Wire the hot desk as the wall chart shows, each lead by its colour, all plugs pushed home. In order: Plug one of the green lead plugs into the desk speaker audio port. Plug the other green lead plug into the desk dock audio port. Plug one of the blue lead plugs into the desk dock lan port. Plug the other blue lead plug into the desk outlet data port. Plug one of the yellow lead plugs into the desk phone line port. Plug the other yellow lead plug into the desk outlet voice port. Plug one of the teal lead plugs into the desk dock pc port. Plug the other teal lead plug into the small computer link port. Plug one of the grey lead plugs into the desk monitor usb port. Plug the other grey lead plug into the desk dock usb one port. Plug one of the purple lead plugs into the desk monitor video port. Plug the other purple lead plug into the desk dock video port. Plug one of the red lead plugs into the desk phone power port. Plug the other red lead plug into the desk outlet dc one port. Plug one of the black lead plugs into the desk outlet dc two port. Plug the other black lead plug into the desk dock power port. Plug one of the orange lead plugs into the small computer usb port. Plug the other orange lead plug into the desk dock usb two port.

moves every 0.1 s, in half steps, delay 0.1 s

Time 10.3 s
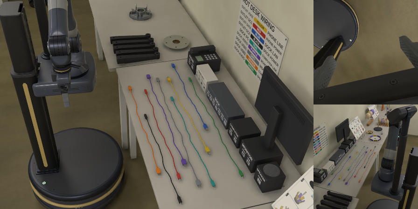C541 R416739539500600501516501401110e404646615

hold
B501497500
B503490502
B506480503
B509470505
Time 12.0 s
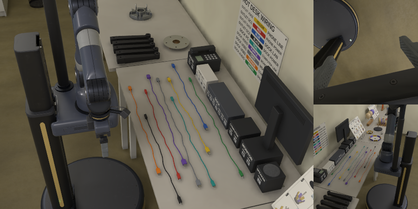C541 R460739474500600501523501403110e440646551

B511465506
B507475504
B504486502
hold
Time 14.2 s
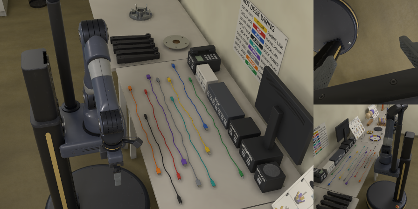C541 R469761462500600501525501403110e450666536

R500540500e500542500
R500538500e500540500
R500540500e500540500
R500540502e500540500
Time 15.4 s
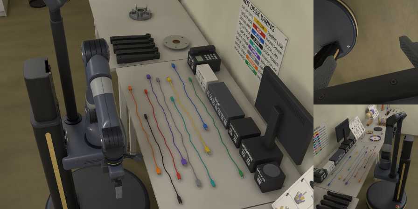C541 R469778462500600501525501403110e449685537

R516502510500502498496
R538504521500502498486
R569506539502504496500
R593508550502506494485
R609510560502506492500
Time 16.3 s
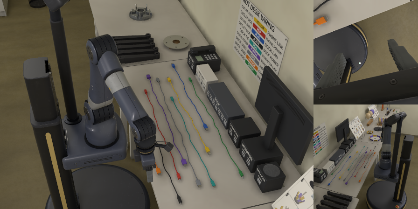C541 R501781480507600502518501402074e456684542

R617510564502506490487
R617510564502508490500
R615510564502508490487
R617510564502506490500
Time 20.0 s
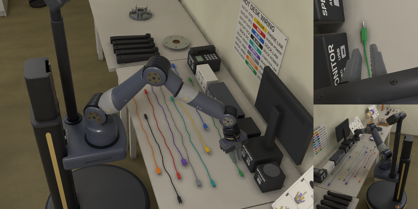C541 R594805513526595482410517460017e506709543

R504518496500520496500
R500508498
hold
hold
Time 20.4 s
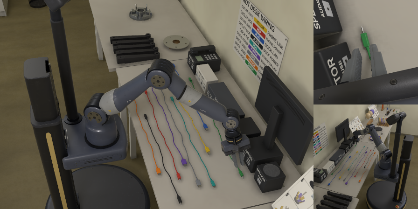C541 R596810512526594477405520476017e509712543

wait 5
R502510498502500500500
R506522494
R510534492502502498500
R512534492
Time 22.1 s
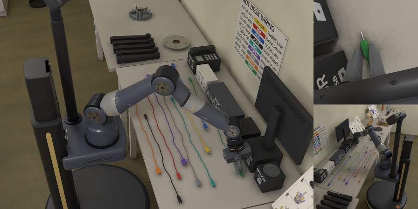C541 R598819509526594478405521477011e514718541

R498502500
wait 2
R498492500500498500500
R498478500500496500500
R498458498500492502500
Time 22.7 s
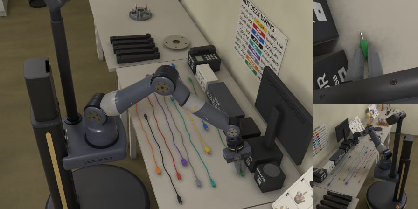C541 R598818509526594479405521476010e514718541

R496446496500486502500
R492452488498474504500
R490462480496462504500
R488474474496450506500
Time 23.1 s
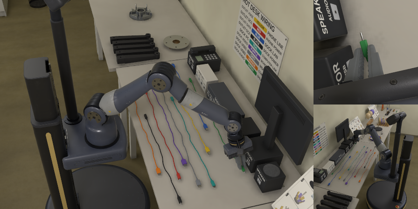C541 R598809508527594481408519465010e510714541

R488482472496446506500
R494492472496444506500
R501496472494442504500
R504498474492442504500
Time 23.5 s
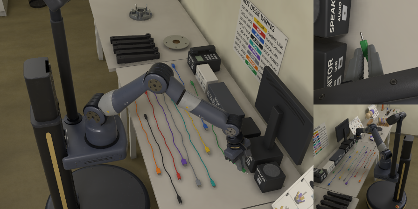C541 R596805502529595490428514432010e507713536

R506496474492442504500
R506498476492442504500
R508500476492442502500
R514504478492442500500
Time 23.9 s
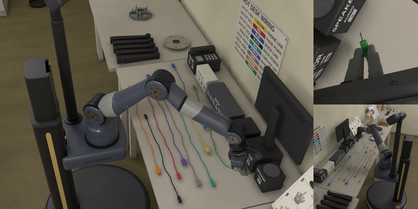C541 R597805497529596498464508407010e509717531

R522506480492444500500
R524512482492448500500
R522518486492454498500
R514526492494466498500
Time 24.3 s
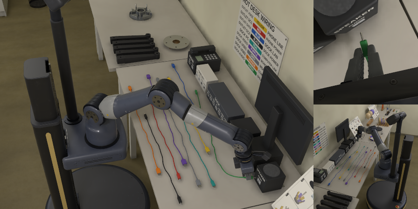C541 R602806492528596504504503400010e513725526

R506528496498478498500
R500524498498486500500
R498516500498492500500
R498508502
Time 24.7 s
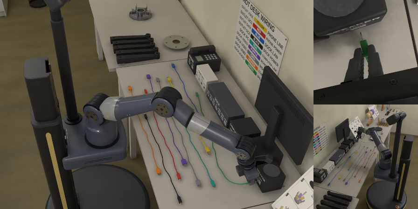C541 R604812491527596507524500403010e516731524

hold
hold
hold
R500498502500498500500
R504496502
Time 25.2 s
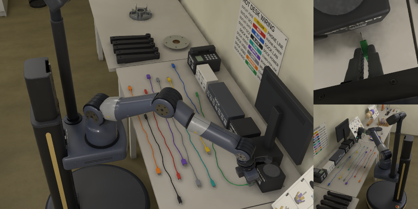C541 R604814491527596507525500403010e516731524

R506496504
R504494504
R504496502
R508496502
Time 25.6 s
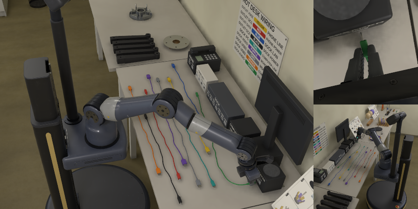C541 R605813491527596507526500403010e517733524

R510498504
R510498504500498498500
R514500504
R514500504
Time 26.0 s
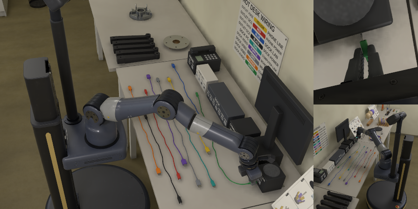C541 R607813492527596507526500404010e518734524

R514500506
R514500506
R518500506
R520502508
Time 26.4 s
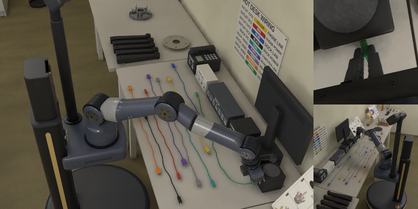C541 R608813492526596507527500404010e519737524

R520502506
R522502508
R526502508
R500502502500500496500
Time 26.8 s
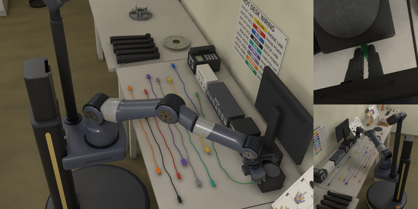C541 R609813492525597507527501404010e520740524

hold
R500500502
hold
hold
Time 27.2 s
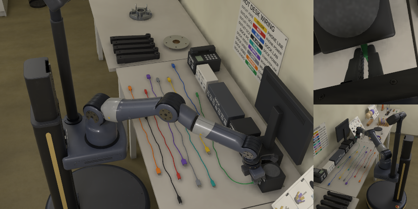C541 R609813492526596507526500404010e520738524

hold
R500500502500500496500
R498500502
hold
R496500502
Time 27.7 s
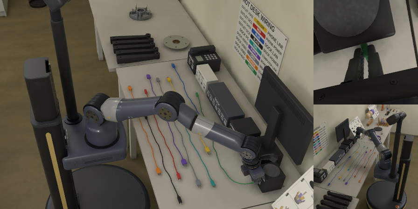C541 R609813492528596507526499403010e519737524

hold
hold
R496500502502498502510
R496500502502498502508
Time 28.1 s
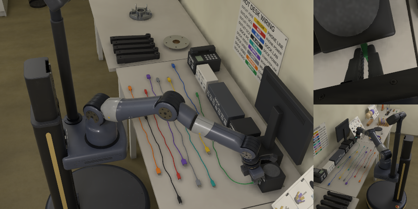C541 R609813492528596507526499403011e519736524

R498498500500500500500
hold
R498496500
R492488500500496500500
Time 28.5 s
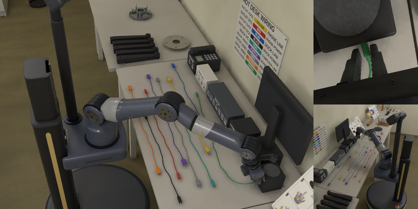C541 R609813492527596507526500404018e519737524

R484478506500492500500
R471470529498484500500
R457468557496476502500
R448472589496470502500
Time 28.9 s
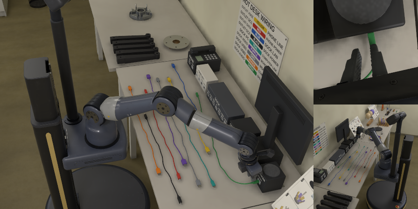C541 R605809496526596509535499406018e516731525

R442482611496468502500
R440488621496468502500
R442490625498468504500
R446492629498466504500
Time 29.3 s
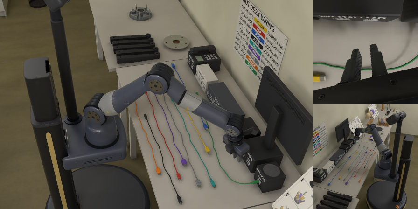C541 R592805520522597512556497417018e508713537

R452494633496466502500
R458496639496464500500
R461496641496464502500
R460498639496466502500
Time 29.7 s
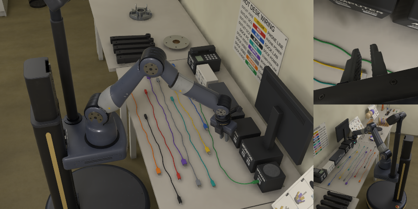C541 R583804550518597514576495435018e501703550

R462498637496466500500
R462498639496464500500
R460498639496464500500
R462498637498466500500
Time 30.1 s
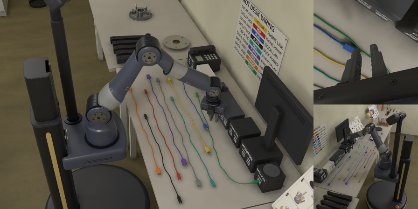C541 R575804580514598514590493457018e497699564

R462498637498466500500
R464500637498466500500
R468502633498466498500
R470506633496466498500
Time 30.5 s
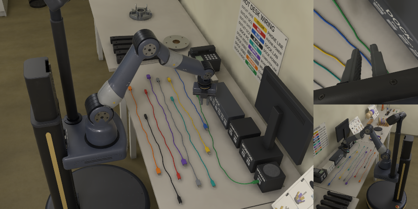C541 R567804610510598515598492482018e494699577

R470506629498468498500
R474510608498468498500
R480514584498470498500
R487518552500478498500
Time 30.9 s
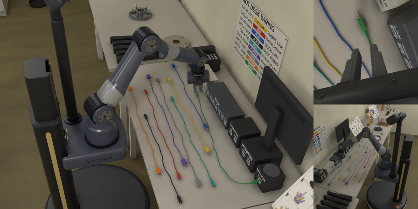C541 R561806636508599514599491507018e494703590

R494516522500486498500
R500506504
hold
hold
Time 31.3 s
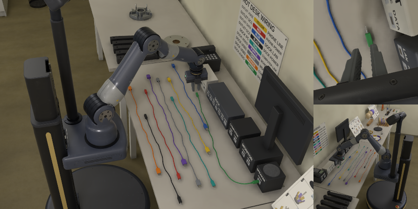C541 R560809641508599514598490516018e495706594

R498500498
hold
R500504498
R506512500496500498500
R510522502494500496500
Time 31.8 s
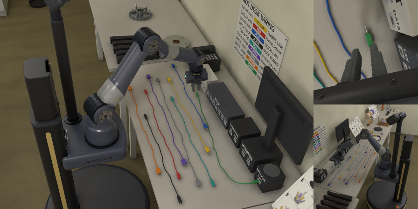C541 R561810641508599514598490516018e495706594

R512530502494502496500
R510532500494502496500
R506528500
R502520502
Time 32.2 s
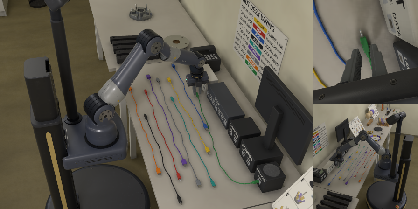C541 R563817642511599509598488516018e498710597

R500514500
R500508500
hold
hold
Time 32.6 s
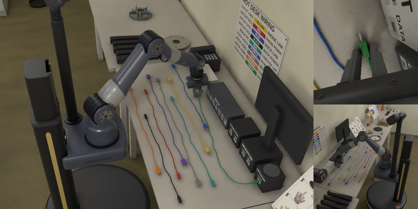C541 R564820642511599509598488516018e500712599

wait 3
R498498496
hold
R500498496
hold
hold
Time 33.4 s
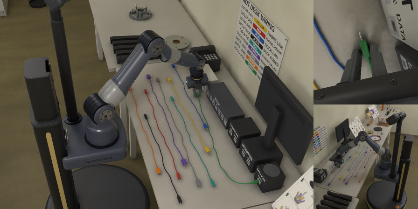C541 R563820642511599509598488516018e500712598

R498498498500500500482
hold
hold
hold
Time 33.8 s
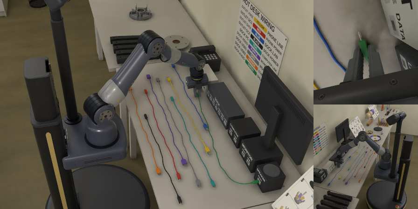C541 R563820642511599509598488516011e500712598

R500498500
R500490500500502500500
R498476498500504500500
R498458496502506500500
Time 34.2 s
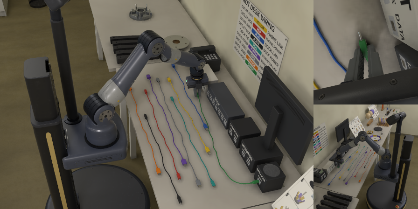C541 R564819642511599509598488515010e499712598

R498446490502510500500
R499448470500520502500
R501454450500532504500
R503468426500544504500
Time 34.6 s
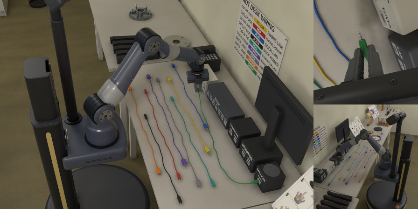C541 R563809639511599508599488506010e496707595

R504482410500552504500
R510490402502558506500
R518494404502558506500
R520498406502556504500
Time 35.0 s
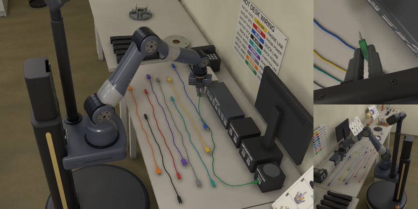C541 R565805621510599505595492469010e494702586

R522498406502556504500
R524500406502556504500
R528502405502556504500
R534504409504556502500
